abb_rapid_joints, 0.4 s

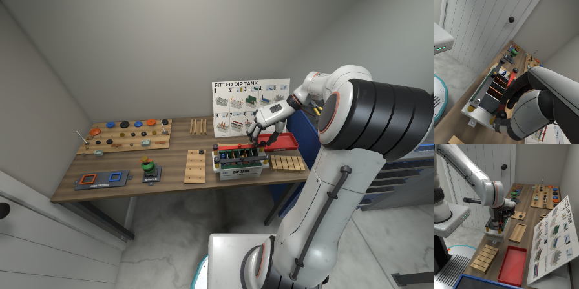R joints 20 20 97 4 103 -158, 531 -41 155, -1 6 -100, -9 99 7, 35, tips 26 36 178, 33 92 178, 9 92 177, -14 57 94, -31 56 85. Torso joints 496. Base. Camera 20 156 710, 66 0 -75, 1 -100 0
MoveAbsJ [20.4,19.7,96.9,3.8,103.1,-158.1], vmax, fine, tool0;
g_MoveTo 34.8;
Set_thumb [26.0,36.0,177.8];
Set_index [33.3,92.0,178.2];
Set_middle [9.3,92.2,177.4];
Set_ring [-14.1,57.1,94.0];
Set_little [-30.6,55.5,84.7];
Set_torso [495.8];
Set_base [0.0,0.0,0.0];

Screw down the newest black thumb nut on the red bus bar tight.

MoveAbsJ [20.1,19.3,97.0,2.8,101.1,-156.7], vmax, fine, tool0;
g_MoveTo 29.0;
Set_thumb [21.3,41.1,176.8];
Set_index [33.3,91.7,178.2];
Set_ring [-14.1,56.8,93.6];
Set_little [-30.3,55.5,84.7];
Set_base [0.2,0.0,0.0];
